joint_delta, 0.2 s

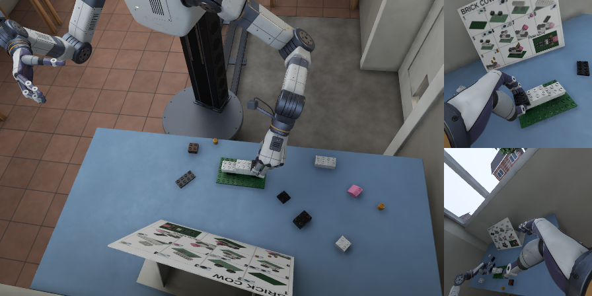R joints 36 18 -8 112 75 -72 60, 538 -48 341, -19 96 -19, 98 19 -3, 96, tips 15 -12 123, 21 106 124, 4 106 125, -13 107 122, -28 104 102. L joints -28 45 43 108 67 -64 10, 407 535 71, 16 -29 -94, -94 -33 -6, 26, tips 15 -24 124, 24 -65 125, 7 -65 124, -10 -42 56, -22 -42 51. Torso joints 615. Base. Camera 838 742 1002, -40 -31 -86, -48 87 -9

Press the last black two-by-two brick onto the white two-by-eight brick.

L501498497499498503499485t503472490i498513495m499512495r500500500l500500500 B500500500
